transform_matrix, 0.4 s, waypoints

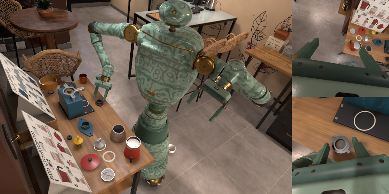R 242 -342 48, 60 15 -79, 25 -97 1, 62. L 377 343 464, 62 -22 -75, -29 -96 4, 110. Base. Camera 1052 425 1005, -69 -35 -63, -54 83 14
right matrix: 0.761 0.253 0.597 0.242 0.203 -0.967 0.151 -0.342 0.616 0.006 -0.788 0.048; gripper: 0.062
left matrix: 0.728 -0.292 0.620 0.377 -0.193 -0.955 -0.223 0.343 0.658 0.043 -0.752 0.464; gripper: 0.110
base: 0.000 0.000 0.000

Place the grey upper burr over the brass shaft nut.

right matrix: 0.760 0.261 0.595 0.248 0.209 -0.965 0.156 -0.339 0.616 0.006 -0.788 0.026
left matrix: 0.729 -0.292 0.620 0.378 -0.193 -0.955 -0.223 0.343 0.657 0.043 -0.753 0.463
